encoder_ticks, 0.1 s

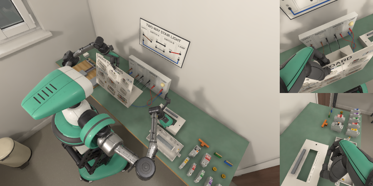R joints 81 89 -77 125 57 -86 140, 452 -398 173, 46 23 -86, 0 -96 -26, 14, tips 17 27 106, 17 67 108, 6 44 74, -10 40 66, -22 39 60. L joints 93 48 -52 111 91 -101 71, 424 109 362, -29 -34 -89, -95 0 31, 0, tips 14 -38 124, 23 -51 125, 5 -51 125, -10 -43 56, -22 -42 51. Torso joints 291. Base. Camera -54 -569 1146, 44 39 -80, 68 -73 2
2968,3060,1176,3475,2697,1067,3640,14,17,27,106,17,67,108,6,44,74,-10,40,66,-22,39,60,3102,2595,1453,3308,3088,902,2858,0,14,-38,124,23,-51,125,5,-51,125,-10,-43,56,-22,-42,51,291,0,0,2048

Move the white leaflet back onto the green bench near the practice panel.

2968,3061,1175,3475,2698,1068,3640,13,17,27,106,17,68,108,6,44,74,-10,40,66,-21,39,60,3110,2525,1425,3277,3053,911,2883,0,16,-56,117,22,-44,122,5,-43,121,-10,-43,56,-21,-42,51,292,0,0,2048
